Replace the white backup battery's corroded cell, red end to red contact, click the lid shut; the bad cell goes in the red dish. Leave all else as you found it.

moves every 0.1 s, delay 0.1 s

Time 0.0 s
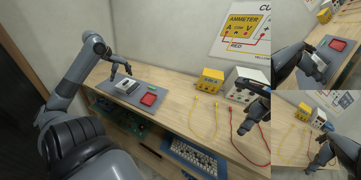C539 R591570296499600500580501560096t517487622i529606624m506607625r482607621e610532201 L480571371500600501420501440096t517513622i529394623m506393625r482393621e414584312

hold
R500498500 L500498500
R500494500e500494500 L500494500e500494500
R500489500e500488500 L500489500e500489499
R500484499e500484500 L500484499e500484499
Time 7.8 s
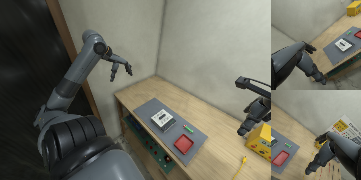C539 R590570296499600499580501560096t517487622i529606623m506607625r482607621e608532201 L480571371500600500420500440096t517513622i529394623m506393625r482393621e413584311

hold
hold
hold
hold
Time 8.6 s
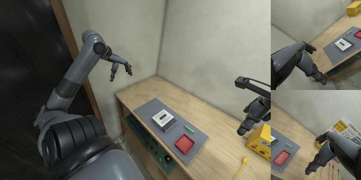C539 R591570296499600500580501560096t517487622i529606623m506607625r482607621e610532202 L480570371501600501420501440096t517513622i529394623m506393625r482393621e415584312

Rm500487500r500495501
Rm500461491r502473499
Ri500499500m500443469r505441478
Rm500451455r504440453
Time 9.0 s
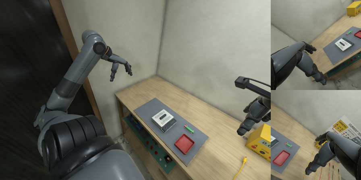C539 R591570296499600499580501560095t517487622i529606623m506592624r483599622e610532201 L480571371500600501420501440096t517513622i529394623m506393625r482393621e414584312

Rm500474460r502462448
hold
Rm500499492
Rr500500496
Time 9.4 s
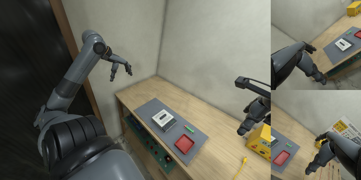C539 R591570296499600499580501560071t517487622i529605624m506544578r487540571e610532201 L480571371500600501420501440096t517513622i529394623m506393625r482393621e414584312

R499502501t500504501i499491501m500500499 L502502499500501500500t500496501i500504501m500504500r500505500
R497507504501501501500t500510502i499485502 L507506499500504500500t500491502i499509501m500510500r501510500
R495513509502501502500t500511501i499484501 L513512498500509500500t500489501i499511501m500512500r501512500
R493521515503501503500t500511500i499487500 L520520497500513500500t500488501i499512500m500512500r501512500
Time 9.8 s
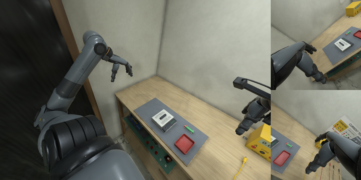C539 R590571297499600500581501559063t517491623i528597625m506544575r487540567e610532202 L482572371500600501418501442095t517509623i529399625m506397625r482398621e415585312

R491526518504502504500t500512500i499489500 L525525496500516500500t500488500i499512500m500512500r501512500
R489529520505502505500t500513500i499488500 L528527496500519500500t500488500i499512500m500512500r501512500
R488531521505502505500t500514500i499488500 L529528495500519499500t500488500i499512500m500512500r501512500
R488531521505503504500t500512500i499488500 L529528495500519499500t500489500i499512500m500512500r501512500
